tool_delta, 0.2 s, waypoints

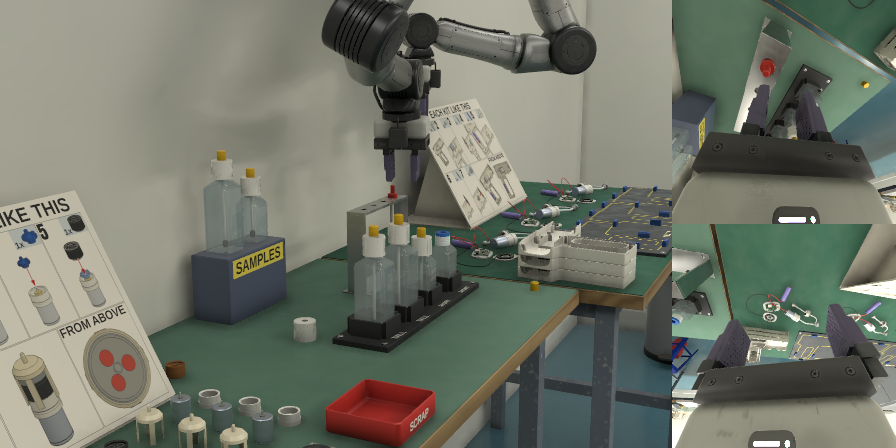R 167 197 1950, 0 100 0, 15 0 99, 94. L 118 278 1696, 2 100 8, 97 0 -24, 35. Base. Camera 479, 0 21 98, 100 2 0

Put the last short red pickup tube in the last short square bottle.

R500500500500500500500 L524478489500490500500 B500500500
